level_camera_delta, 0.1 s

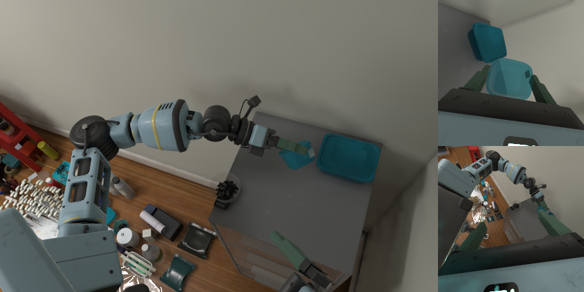R -27 418 58, -35 67 65, 67 -31 67, 110. L 82 733 406, 91 35 -22, 19 -83 -52, 84. Camera 1767, -13 85 50, 99 15 0

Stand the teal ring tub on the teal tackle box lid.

R500500500 L524505504528502506496
